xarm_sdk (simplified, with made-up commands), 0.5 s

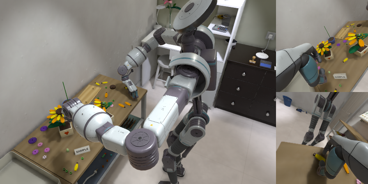R 463 -204 8, -3 1 -100, -79 61 3, 14, tips 24 34 133, 26 82 135, 9 55 93. L 602 439 303, 0 0 -100, -87 49 0, 14, tips 24 -34 133, 26 -82 135, 9 -54 93. Base. Camera -27 1146 1271, 24 -73 -64, -95 -31 0
right.set_servo_cartesian([463.0, -204.4, 8.2, 178.0, -0.5, -127.8])
right.set_gripper_position(100)
right.move_thumb(24.2, 34.0, 133.2)
right.move_index(25.9, 82.3, 134.8)
right.move_middle(8.6, 54.5, 93.2)
left.set_servo_cartesian([601.6, 438.8, 303.0, 179.9, 0.2, -119.4])
left.set_gripper_position(100)
left.move_thumb(24.5, -33.9, 133.0)
left.move_index(25.7, -82.4, 135.0)
left.move_middle(8.8, -54.3, 93.0)
base.move(0.0, 0.0, 0.0)

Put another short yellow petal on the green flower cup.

right.set_servo_cartesian([464.0, -204.1, -2.4, 178.3, -0.1, -128.3])
right.set_gripper_position(89)
right.move_thumb(24.2, 36.1, 132.9)
right.move_index(25.9, 81.3, 134.7)
right.move_middle(8.6, 54.7, 93.5)
left.set_servo_cartesian([601.7, 439.2, 302.8, 179.9, 0.1, -119.4])
left.move_thumb(24.5, -33.8, 133.0)
left.move_index(25.6, -82.2, 134.9)
left.move_middle(8.8, -54.3, 93.2)
